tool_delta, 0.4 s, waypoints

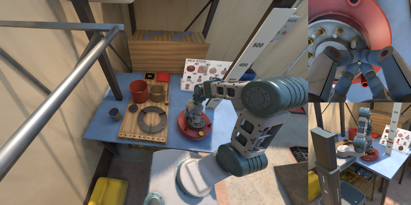R 259 665 393, 0 100 0, -29 0 96, 4, tips 0 -11 158, 11 0 158, 0 12 158, -12 0 158. Base. Head 7 53. Camera 793, 0 79 61, 100 0 0

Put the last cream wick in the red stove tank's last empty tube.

R500500500500500500516t500492500i509500500m500508499r492500500
